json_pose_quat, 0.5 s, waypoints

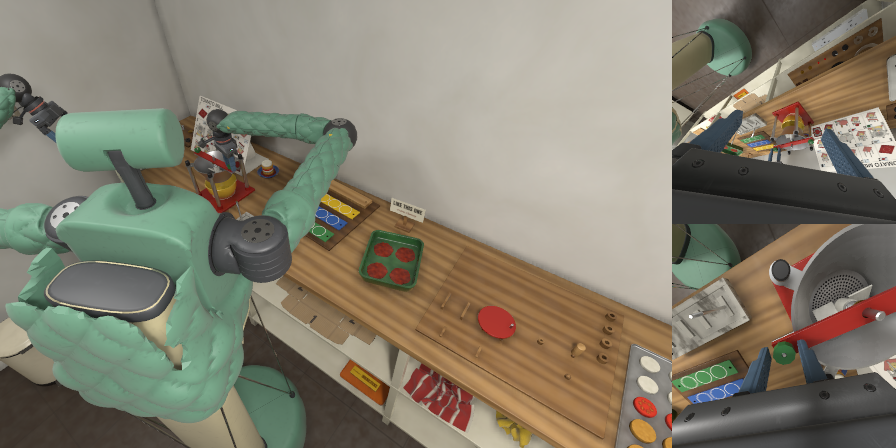R 706 150 219, 0 -1 -100, 64 77 0, 38. L 519 640 423, 12 -41 -90, 96 29 0, 110. Base. Camera -454 -516 1098, 70 13 -70, 17 -99 -1
{"right": {"position": [0.706, 0.150, 0.219], "rotation": [0.001, 0.341, 0.940, -0.002], "gripper": 0.038}, "left": {"position": [0.519, 0.640, 0.423], "rotation": [0.174, 0.583, 0.782, -0.131], "gripper": 0.110}, "base": [0.000, 0.000, 0.000]}

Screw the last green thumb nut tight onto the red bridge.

{"right": {"position": [0.706, 0.150, 0.220], "rotation": [-0.002, -0.183, 0.983, -0.002]}, "left": {"position": [0.519, 0.641, 0.422], "rotation": [0.174, 0.583, 0.783, -0.131]}, "base": [0.000, 0.000, -0.001]}
